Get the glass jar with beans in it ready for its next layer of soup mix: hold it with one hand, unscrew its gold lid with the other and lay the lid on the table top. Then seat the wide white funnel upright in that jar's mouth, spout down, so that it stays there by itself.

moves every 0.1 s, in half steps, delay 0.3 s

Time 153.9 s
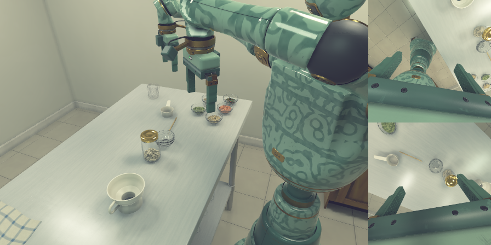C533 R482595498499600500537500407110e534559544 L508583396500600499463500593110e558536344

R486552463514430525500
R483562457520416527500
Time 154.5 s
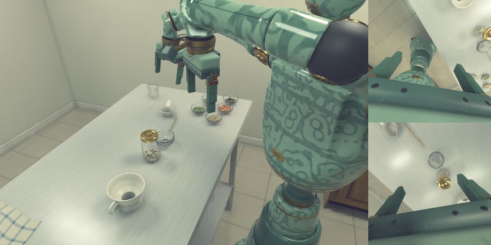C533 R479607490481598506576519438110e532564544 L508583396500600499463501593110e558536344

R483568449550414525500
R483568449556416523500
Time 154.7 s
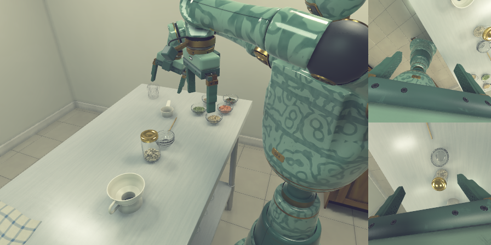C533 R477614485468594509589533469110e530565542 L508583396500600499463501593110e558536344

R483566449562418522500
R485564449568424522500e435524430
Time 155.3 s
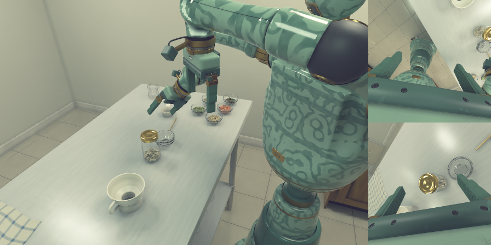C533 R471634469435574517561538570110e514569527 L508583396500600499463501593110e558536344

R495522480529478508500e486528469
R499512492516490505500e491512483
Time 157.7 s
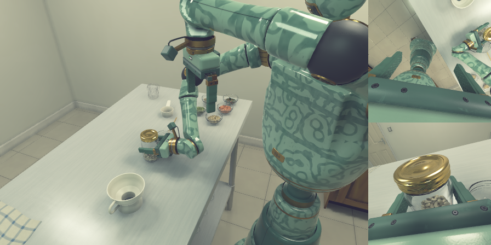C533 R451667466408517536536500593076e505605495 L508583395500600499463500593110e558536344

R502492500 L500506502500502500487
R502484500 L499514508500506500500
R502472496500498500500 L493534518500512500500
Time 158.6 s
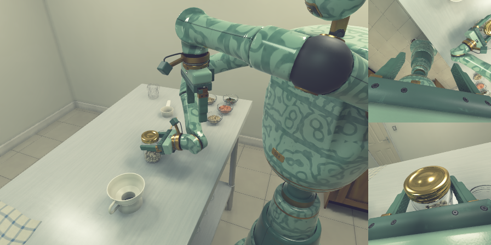C533 R454662463407518532532500595078e505602497 L506594401500600499472501596097e554542348

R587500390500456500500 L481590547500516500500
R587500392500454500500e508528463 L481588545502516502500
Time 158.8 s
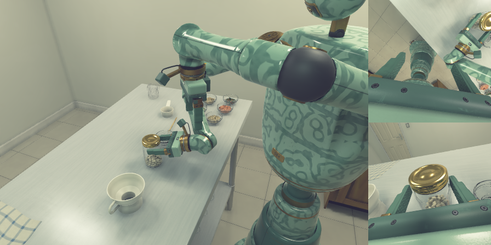C533 R463660452403517516516500599079e505603497 L503605407500600500480500598097e550547351

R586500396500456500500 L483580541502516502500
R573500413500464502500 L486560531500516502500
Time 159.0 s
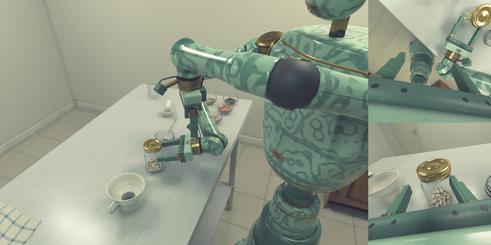C533 R472660440402518501501500600079e505605493 L501615412501600499485501599097e548553355

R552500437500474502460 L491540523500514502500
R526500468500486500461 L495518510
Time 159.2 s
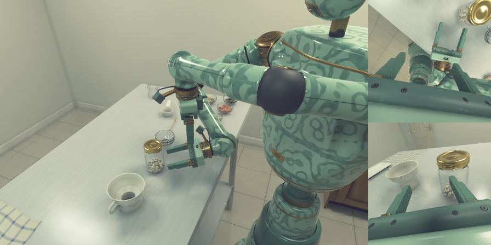C533 R481660429403518486485500599071e506608490 L499624416501600500491500600097e545558360

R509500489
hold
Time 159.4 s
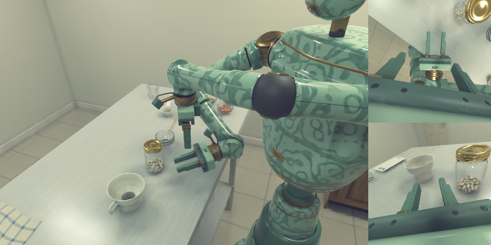C533 R488660421405517474474499597039e506610485 L498629419501600500497500600097e544563364

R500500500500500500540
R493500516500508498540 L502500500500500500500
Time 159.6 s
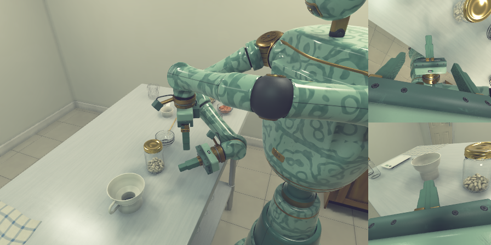C533 R490660418406517471470500596000e507611483 L498631420500600500499500600097e544565366

R483504543500518496540
R469508578502532494540
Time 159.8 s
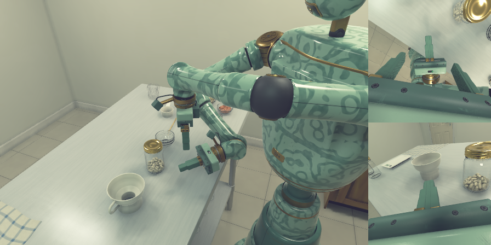C533 R490660418406517471470500595000e507610483 L497631420500600500499500600097e544565366

R457512605501544492540e516514563
R455512605499544492522e516510559
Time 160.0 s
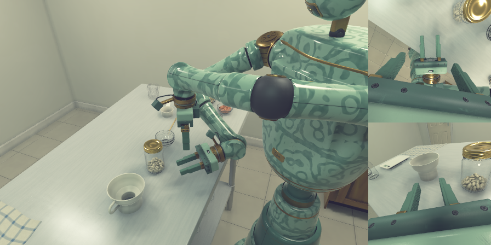C533 R489660421405518474474500596055e507611484 L498631420500600500499500600097e544565366

R463510587500538494500e515508547 L500498500
R477504556500524498500e512506529
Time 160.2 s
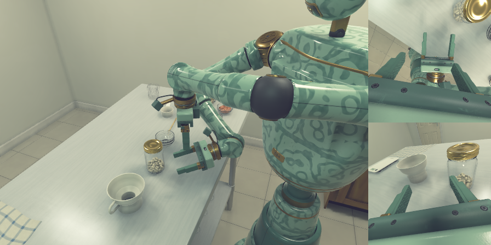C533 R485661429403521486486500599095e508612489 L498631420500600500499500600097e544565366

R492500525502512500500
R500500506
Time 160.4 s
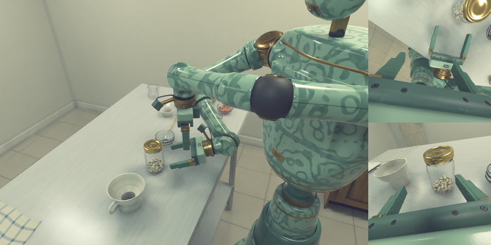C533 R481662438403523498498500600102e509613495 L498631420500600500499500600097e544565366

hold
hold
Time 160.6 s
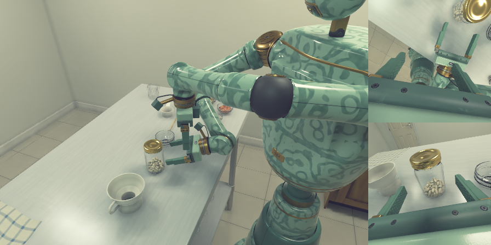C533 R478663445403524508509500600102e511614499 L497631420500600500499500600097e544565366

R494500500
R486502501500500502500
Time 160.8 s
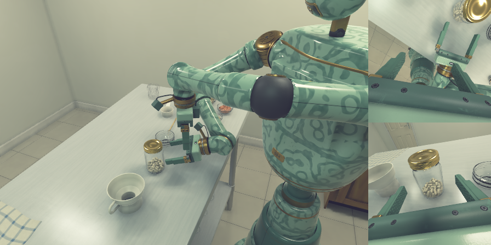C533 R478663445403524509510500600102e511614499 L498631420500600500499500600097e544565366

R474504502500500504500
R460508503500500506500
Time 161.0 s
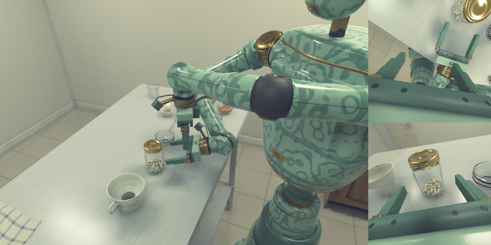C533 R478663445403524509510500600102e511614499 L498631420500600500499500600097e544565366

R446512505501500508500
R436514506501500508500e483478477
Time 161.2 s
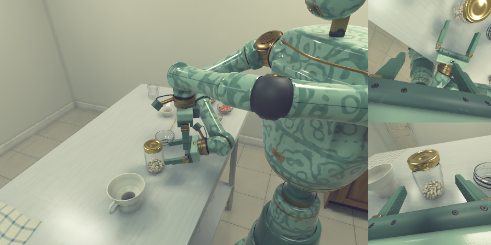C533 R476664445403523509510500600102e511614499 L498631420500600500499500600097e544565366

R438512504
R448510503500500502500
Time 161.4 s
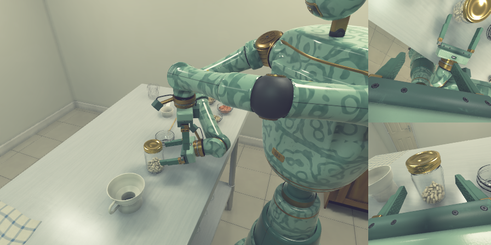C533 R471665446403521510510500600102e510612498 L498631420500600500499500600097e544565366

R464506502
R478504503
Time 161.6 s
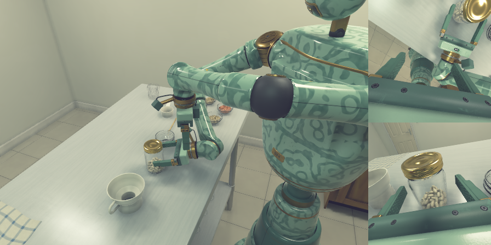C533 R464666446402517510510500600102e508610495 L498631420500600500499500600097e544565366

R488502503
hold
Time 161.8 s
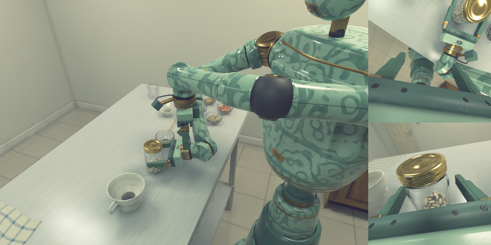C533 R459667447402517510510500600102e507609493 L497631420500600500499500600097e544565366

hold
R502498500500500500460
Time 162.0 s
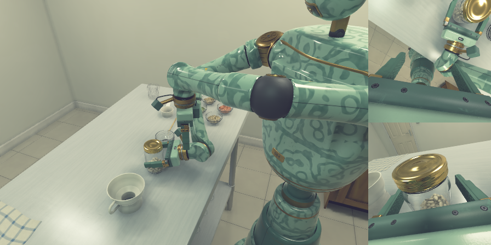C533 R457668447402517510510500600102e506608493 L498631420500600500499500600097e544565366

R502498500500500500460
R502498500500500500460
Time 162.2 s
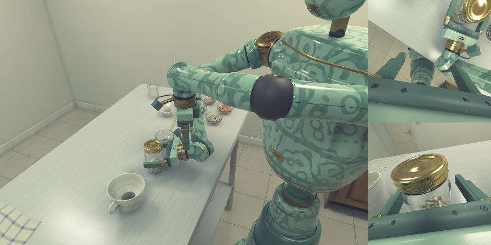C533 R457668447402517510510500600102e506608493 L497631420500600500499500600097e544565366

R502500500500500500490
R502500500498500500490
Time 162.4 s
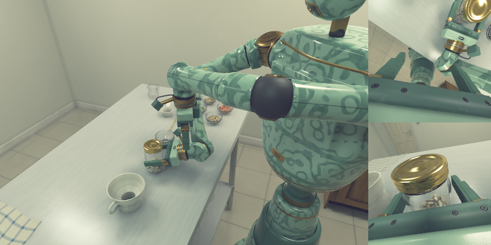C533 R457668447402517510510500600076e506608493 L497631420500600500499500600097e544565366

R500500500498500500490
hold
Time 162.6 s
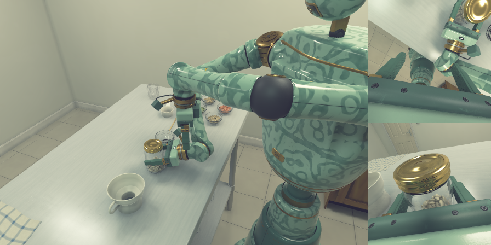C533 R457668447402517510510500600076e506608493 L497631420500600500499500600097e544565366

hold
hold
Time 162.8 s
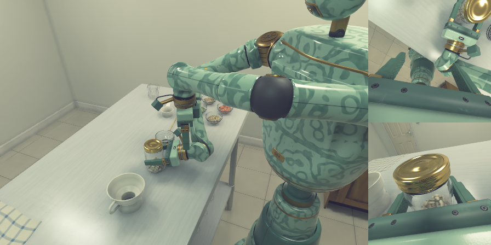C533 R457668447402517510510500600076e506608493 L498631420500600500499500600097e544565366

R500492500
R502484498500498500500 L498500498500498500500
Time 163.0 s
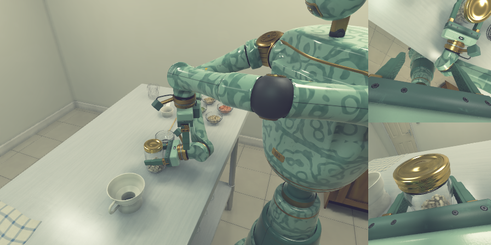C533 R457668447402517510510500600076e506608493 L498631420500600500499500600097e544565366

R505470492500496500500 L496500494500496500500
R517466481500494500500 L493500490500496500500
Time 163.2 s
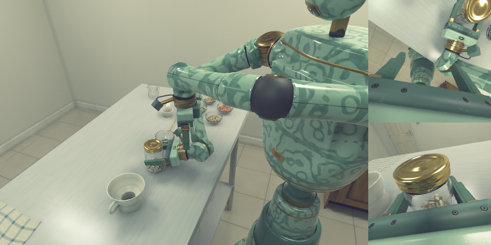C533 R457668447402517510510500600076e506608493 L498631420500600500499500600097e544565366

R543468451500484500500e495490492 L493498486500496500500
R567474420500472502500e496500474 L491498487500496500500
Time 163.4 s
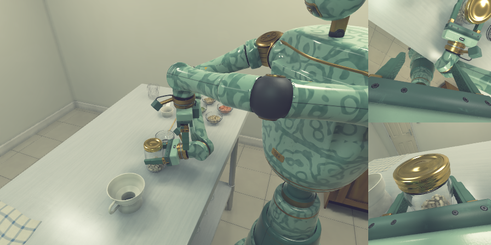C533 R457667447402517509509500600076e506607493 L497631420500600500498500600097e544565366

R582484401500464502500e497510460 L491500489500494502500
R588494396500464500500e501516452 L491500489
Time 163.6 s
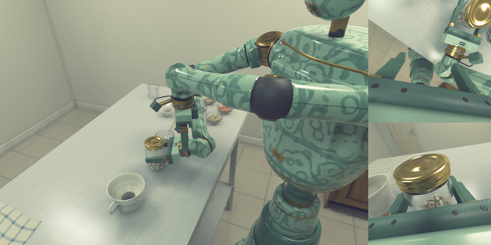C533 R459663444402518506506500600076e506605495 L496631419500600500496500600097e544565366

R588498398500464500500e503516446 L493500490500496500500
R580498407500466500500e503514446 L493500490500496500500
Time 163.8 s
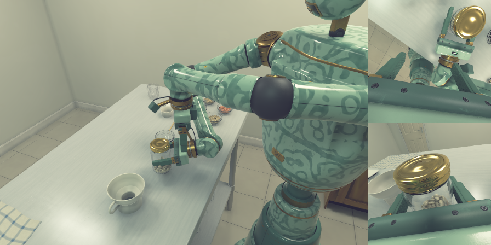C533 R467660435402518495495500600076e505605492 L495631418500600500495500600097e544565365

R556498436500476500500e502508462 L498500494500496500500
R528498468500488500500e501502480
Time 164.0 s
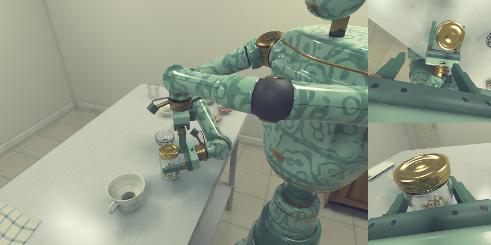C533 R476660424403518482482500598076e505607488 L494631416500600500493500600097e544565365

L500498500
hold
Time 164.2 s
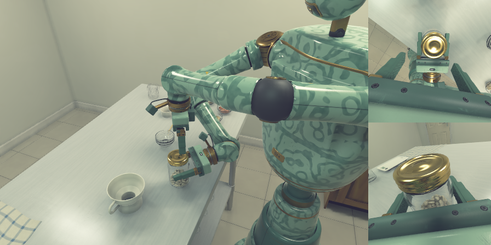C533 R482660417405518474473500596076e506608482 L494631416500600500492500600097e544565365

hold
R502498500
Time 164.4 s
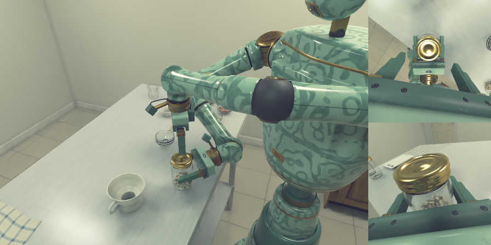C533 R486660413407518469468500595076e506609480 L493631415500600500491500600097e544565365

hold
hold
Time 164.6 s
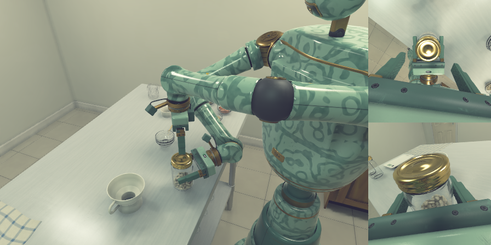C533 R486660413407518469468500595076e506609479 L493631415500600500491500600097e544565365

L502498502
R502498500
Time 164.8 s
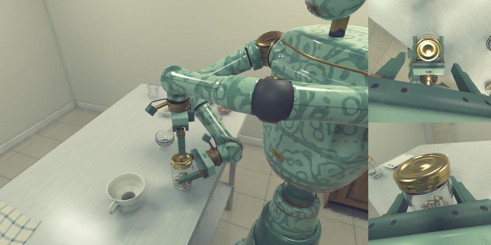C533 R486660413407518469468500595076e506609479 L493631415500600500491500600097e544565365

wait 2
L504506500500508500500
L504516498500520500500
L504534496500530500500
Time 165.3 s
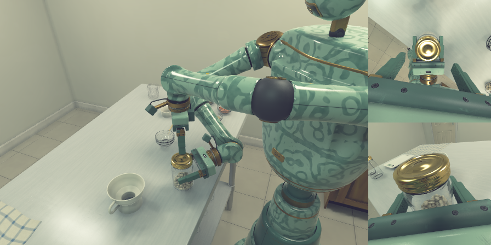C533 R486660413407518469468500595076e506609479 L493631415500600500491500600097e544565365

L504546496500536500500
R502498500 L504552498500534502500
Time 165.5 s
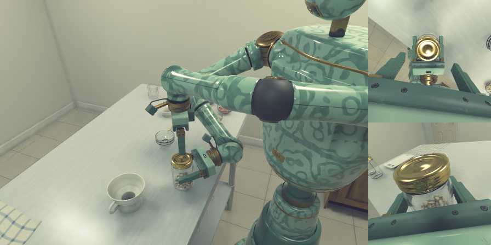C533 R486660413407518469468500595076e506609479 L493632416500600500493500600097e544565365

L504554498500526502500
L502550498500514500500
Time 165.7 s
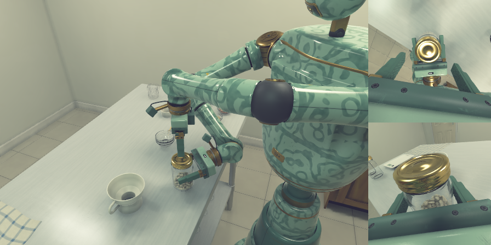C533 R486660413407518469468500595076e506609479 L494635415500600500503500600097e543567364

L500542500
L500526500
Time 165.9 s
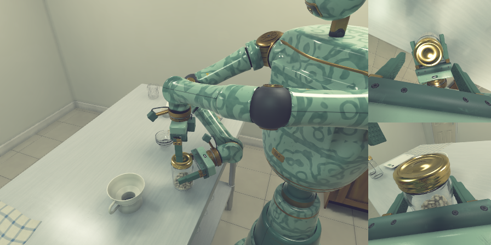C533 R486660413407518469468500595076e506609479 L494640415500600500516500599097e543570364

L502510500500500502460
L502500500500500502460
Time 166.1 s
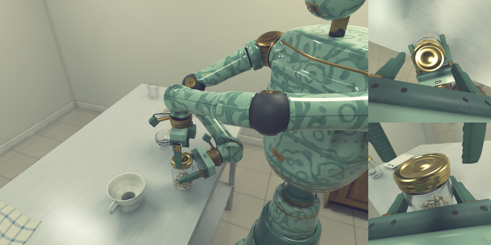C533 R486660413407518469468500595076e506609479 L494646415500600500522500598097e543573364

L502498500500500500460
L502498502500500500460
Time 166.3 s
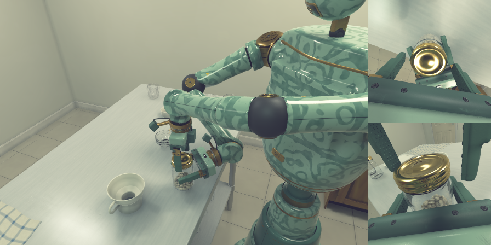C533 R486660413407518469468500595076e506609479 L494649415500600500522500597097e543575365

L502498504500500500490
L502498502500500500490
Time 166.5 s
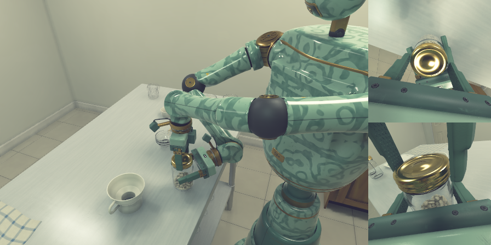C533 R486660413407518469468500595076e506609479 L494649414499600500522500597072e543575364

L502498502502500500490
hold
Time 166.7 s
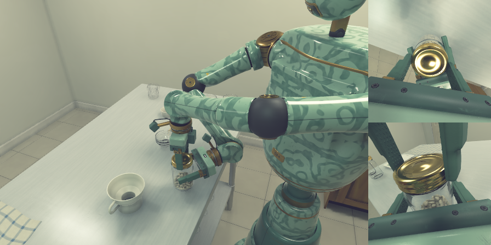C533 R486660413407518469468500595076e506609479 L494649414500600500522500597072e543575364

hold
hold
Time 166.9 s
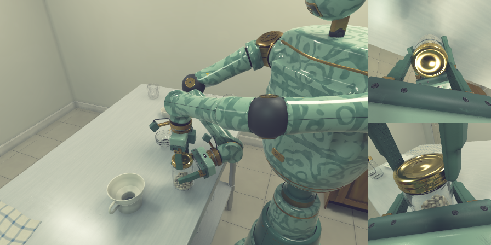C533 R486660413407518469468500595076e506609480 L494649414500600499522501597072e543575364

hold
L502498502500490500500
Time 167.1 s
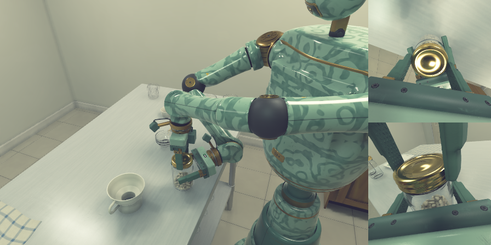C533 R486660413407518469468500595076e506609479 L494649414500600500522500598072e543575364

L502498502500476500500
R500496500500506500500 L500498502500444500500
R500498502500510500500 L500498502502414498500
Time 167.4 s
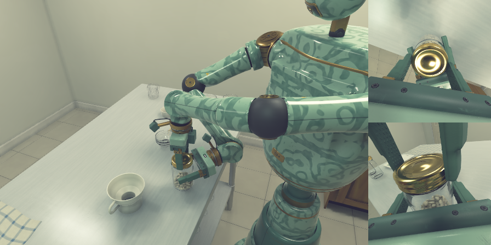C533 R486660413407518469468500595076e506609479 L494649414500600500522500598072e543575364

R500498502500512502500 L500498502502392500500
R500498504500514502500 L502498502500384500500
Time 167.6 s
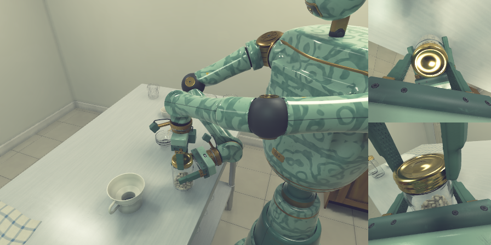C533 R486660413407518467467500594076e505608480 L494649414499600500513501599072e543575364

R500498504500514500500 L502498500500380500500e500514496
R500498504500514500500 L502498500502382500500
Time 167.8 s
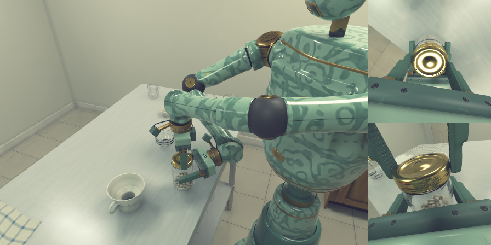C533 R486660413406518470470500595076e506609480 L494649415500600500479500598072e543576365

R498498504500514500500 L502498498502382498500
R498498504500514500500 L502498498502382498500
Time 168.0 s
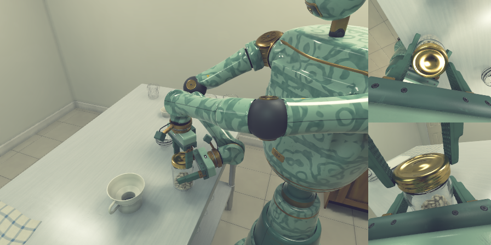C533 R486660413405518475475500597076e507612479 L494649415500600499441500581072e543576364

R498498504498514502500 L504498500500382498500
R498498504498514502500 L504498500500382498500
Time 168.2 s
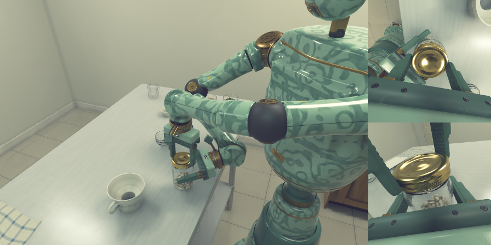C533 R486660414404518480479500598076e508614479 L494649415499600500413500549072e543578364

R498498504498514500500 L504498500500382498500
R496498504498514500500 L504498500502382498500e502518494
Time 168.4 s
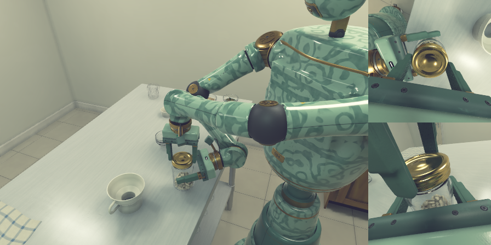C533 R486660414403518485484499599076e510616479 L494649415500600500400500509072e543579364

R496498504498514500500 L506498500502382498500
R496498504498512500500 L506498500502382498500
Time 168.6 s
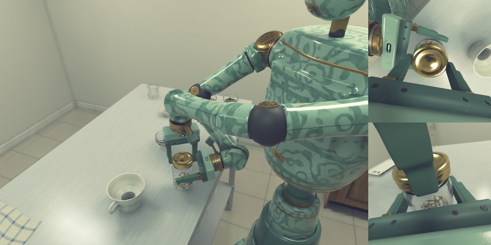C533 R486660414402517488488499599076e511619479 L494649415499600499402499478072e543580364

R496498504498514500500 L506498500502382496500
R496498504498514498500 L506498502502382496500
